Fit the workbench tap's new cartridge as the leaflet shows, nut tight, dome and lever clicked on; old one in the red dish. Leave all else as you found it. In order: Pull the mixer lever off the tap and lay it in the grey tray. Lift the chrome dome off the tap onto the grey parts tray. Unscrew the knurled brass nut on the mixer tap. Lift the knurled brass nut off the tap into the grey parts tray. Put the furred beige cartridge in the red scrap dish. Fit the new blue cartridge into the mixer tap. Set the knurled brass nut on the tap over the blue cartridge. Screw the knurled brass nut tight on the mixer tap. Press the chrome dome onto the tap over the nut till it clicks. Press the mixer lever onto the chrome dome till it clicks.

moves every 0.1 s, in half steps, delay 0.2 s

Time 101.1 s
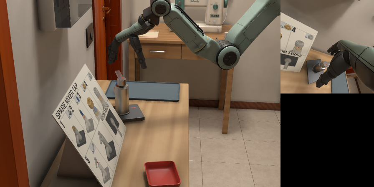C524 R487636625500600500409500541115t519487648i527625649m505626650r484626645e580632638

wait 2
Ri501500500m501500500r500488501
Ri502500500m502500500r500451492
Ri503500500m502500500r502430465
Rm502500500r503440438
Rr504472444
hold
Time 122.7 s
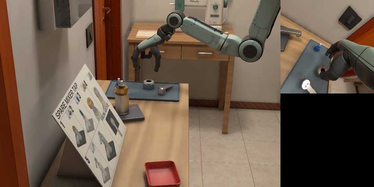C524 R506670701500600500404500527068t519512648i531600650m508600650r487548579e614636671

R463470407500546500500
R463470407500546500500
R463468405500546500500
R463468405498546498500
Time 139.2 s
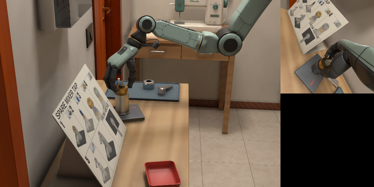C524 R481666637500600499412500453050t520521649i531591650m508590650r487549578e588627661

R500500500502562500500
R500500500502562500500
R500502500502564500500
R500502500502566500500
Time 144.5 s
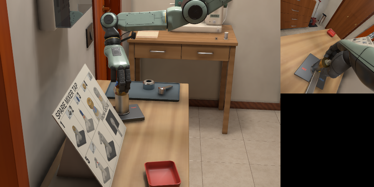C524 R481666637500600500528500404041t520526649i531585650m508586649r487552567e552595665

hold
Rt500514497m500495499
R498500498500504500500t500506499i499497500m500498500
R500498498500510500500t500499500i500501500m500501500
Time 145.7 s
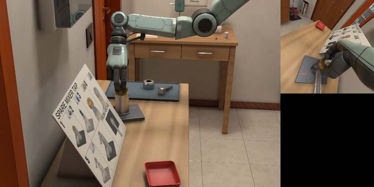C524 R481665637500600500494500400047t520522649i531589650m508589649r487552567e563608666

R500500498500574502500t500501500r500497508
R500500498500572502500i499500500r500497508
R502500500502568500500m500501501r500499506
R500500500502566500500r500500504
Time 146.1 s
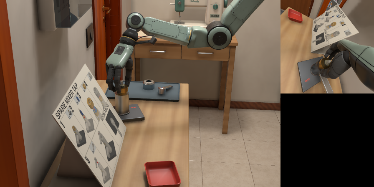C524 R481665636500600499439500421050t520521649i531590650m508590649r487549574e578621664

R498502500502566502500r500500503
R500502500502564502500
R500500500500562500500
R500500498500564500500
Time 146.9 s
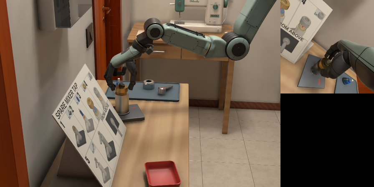C524 R481665637500600499400500509050t520522649i530591650m508591650r487548579e594629656

R498500498502568498500
R498500500502570498500
R500500500502574498500
R500500500502576498500
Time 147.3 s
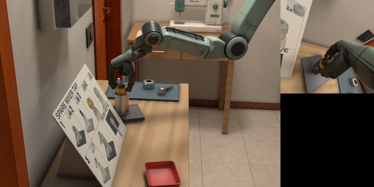C524 R481666637499600498418500558050t520522649i530590650m508591650r487548579e590627650

R500500498503574496500
R500500500503572496500
R500498500502566498500
R500498500500552498500
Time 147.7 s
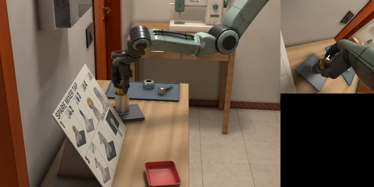C524 R481666637499600499463500593050t520522649i530590650m508591650r487548579e579618642

R500498500500534498500
R500498500500516498500
R502498500500504498500
R502500500
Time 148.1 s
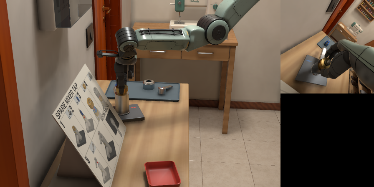C524 R481666637499600500495500600050t520522649i530590650m508591650r487548579e567607637

hold
hold
Rt499503500i500497500m500497500
R500500500500498500500t499505500i500495500m500494500
R500498500500494500500i500494500
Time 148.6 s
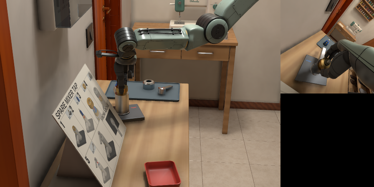C524 R481666636500600500497500600050t520522649i530590650m508591650r487548579e566606637

R502500500500490500500t500501500i500499500m500499500
R502500500500470500500t501507499i500498499m500498499r500500498
R500500500500446500500t501513498i500495499m500496498r500500496
R500500500500436500500t501515497i499493499m500494498
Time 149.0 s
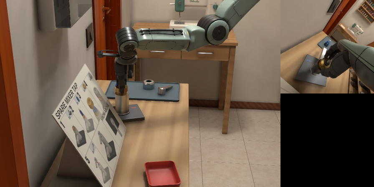C524 R481666637500600500493500600044t520524649i531587650m508587650r487548579e568607637

R500498502500430502500t500515497i499491499m500492498r500500496
R500500502500426502500t500515497r500500497
R500500502500424502500r500500497
R500500502500428500500r500501497
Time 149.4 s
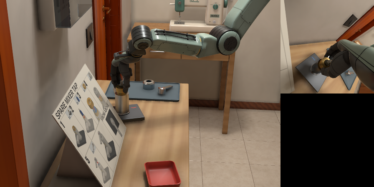C524 R481666636500600500442500582041t520526649i531586650m508586650r487549575e580619643

R500500502500430500500
R500500502498430502500t499514497i499493498m500494498r500501497
R500500500498434502500t499513497r500501497
R500500500498438500500t499512498i500494499m500495499
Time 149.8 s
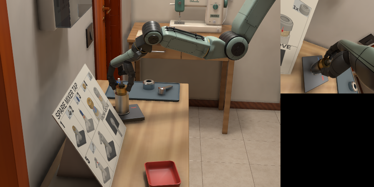C524 R481666636500600501408500538041t520526649i531585650m508586650r487549571e590627650

R500500502498438500500t499514497m500494498r500501498
R500500502498436500500t499515497i499493499m500493498r500502499
R498500500498436500500
R498500500498438500500t499514497m500494498
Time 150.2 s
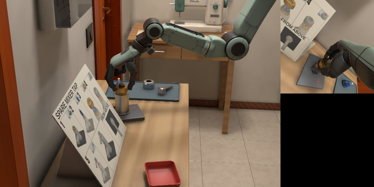C524 R481666637500600500401500490041t520526649i531586650m508586650r487551568e593629656

R498500502498436500500
R498500502498434500500
R498500500498434498500t500513498i499494499
R498500500498432498500
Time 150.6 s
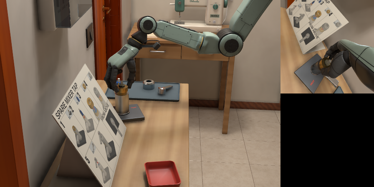C524 R481666637500600501414500449041t520526649i531585650m508586650r487552568e589627661

R498500500498428498500
R498500500498426498500t499514497
R498500500498432498500
R500500500498440498500
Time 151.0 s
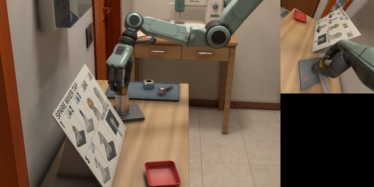C524 R481666637500600500458500409041t520526649i530585650m508586650r487552568e577620665

R498498500500444498500
R498500500500446498500t499515497i500493498
R498500500500452498500
R498500498500460498500t499515497m500494498
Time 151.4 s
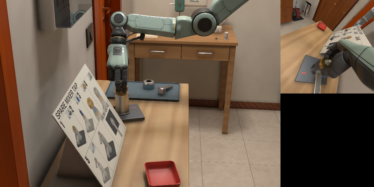C524 R481666637500600500503500400041t520526649i531586650m508586650r487552568e562607666

R500498498500474498500
Rt499516497
hold
hold
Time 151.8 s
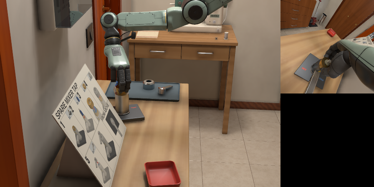C524 R481666637500600500527500404041t520526649i531585650m509586649r487552568e552595664

R500498498500506500500t499510498i499495499m500496499
R500498498500510500500t500502500i500499500m500499500
R500498500498512500500t501500500i500501500m500501500
R500498500498516498500t501500500
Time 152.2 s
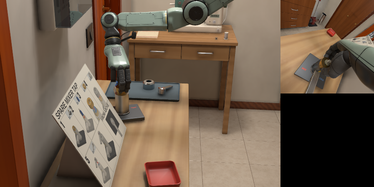C524 R481666637500600500526500403041t519526649i531585650m509586649r487552568e553596664

R500498500500530498500t501500500i500501500m500501500
R500500498500546500500t501499500i500501500
R502500498500552500500t501497500i500503500m500503500
R504500501500556500500
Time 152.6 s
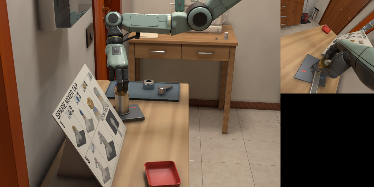C524 R481665637500600500507500400045t520524649i532587650m509588650r487552568e558602665

R502502500500566500500i500502500
R500502500500574500500t500499500r500499502
R500500500500574500500t499500500i499500500r500497507
R502500498500570502500r500497508
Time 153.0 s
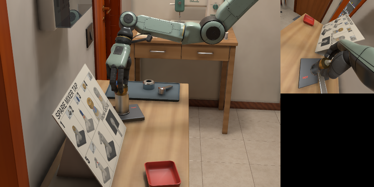C524 R481665637501600500460500408050t520521649i532590650m509590650r487552568e571615665

R502502498500568502500r500498508
R500502500502566500500i500501500r500499505
R500502500502564500500r500500503
R500502500502564500500r500500502
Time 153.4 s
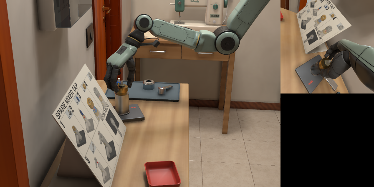C524 R481665637500600499418500442050t520521649i531590650m509591650r487549577e585625662

R500502500502564500500
R500500498502564500500
R500500498502562500500
R500502500502564500500
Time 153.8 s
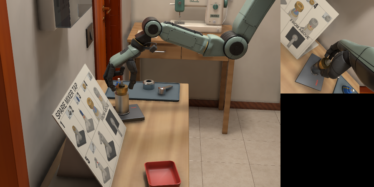C524 R481665637500600499402500482051t520521649i531591650m509591650r487549579e592629658

R500502500502566500500
R498500500502566498500
R498500500502568498500
R500502498502572498500
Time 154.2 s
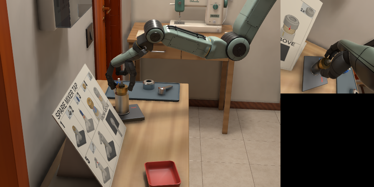C524 R481665637499600499407500538051t520521649i531591650m509591650r487549580e593628653

R500502498502574498500
R500500500502576498500
R500498500502574498500
R500498500502572498500
